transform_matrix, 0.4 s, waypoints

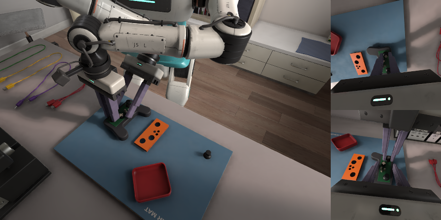R 419 13 782, 72 -28 -64, -36 -93 0, 53. L 453 -7 791, 0 0 -100, -36 -93 0, 19. Base. Camera 774 236 1246, -63 -15 -76, -24 97 1
right matrix: 0.592 -0.365 0.719 0.419 -0.234 -0.931 -0.280 0.013 0.771 -0.003 -0.636 0.782; gripper: 0.053
left matrix: 0.932 -0.363 0.004 0.453 -0.363 -0.932 -0.002 -0.007 0.004 0.001 -1.000 0.791; gripper: 0.019
base: 0.000 0.000 0.000

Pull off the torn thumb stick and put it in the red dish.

right matrix: 0.630 -0.362 0.688 0.416 -0.247 -0.932 -0.264 0.012 0.737 -0.003 -0.676 0.763
left matrix: 0.932 -0.363 0.002 0.454 -0.363 -0.932 -0.001 -0.007 0.003 0.000 -1.000 0.798; gripper: 0.000
